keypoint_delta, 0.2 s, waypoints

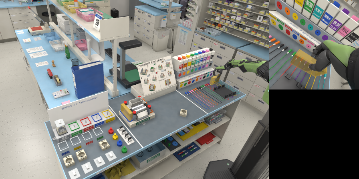R 948 1072 1807, -7 100 -3, -62 -2 78, 26, tips 15 26 124, 24 67 125, 6 67 125, -10 42 57. Base. Camera 1209, 3 58 81, 100 -5 0

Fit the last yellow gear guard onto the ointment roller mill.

R458486494494499507505501478t501508498i499496499m500496499r500500500 B500500500
